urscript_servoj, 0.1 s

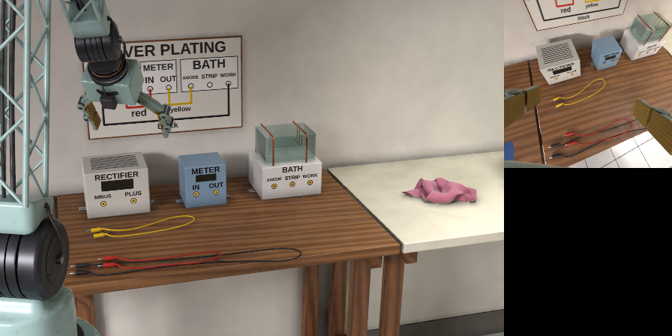R joints -7 10 133 -10 -1 -166, 708 82 356, 61 8 -79, 6 -100 -5, 176. Torso joints 134. Base. Camera -991 -697 948, 90 25 -35, 26 -97 0
servoj([-0.1184, 0.1760, 2.3262, -0.1691, -0.0219, -2.8976])
rq_move(0)
set_torso([0.134])
set_base([0.000, 0.000, 0.0000])

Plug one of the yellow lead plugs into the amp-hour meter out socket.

servoj([-0.1193, 0.1723, 2.3244, -0.1604, -0.0161, -2.9057])
set_torso([0.110])
set_base([0.000, 0.000, -0.0003])
